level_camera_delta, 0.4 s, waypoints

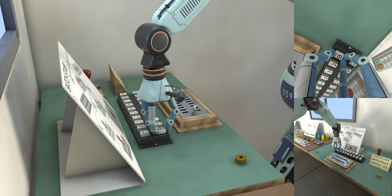R 3 445 863, 0 100 0, -97 -1 -26, 19, tips 0 -31 148, 9 6 147, -9 6 147. Base. Camera 1307, -2 38 92, 100 5 0

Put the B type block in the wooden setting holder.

R503473505500500500484t500505499i499497499m501496499
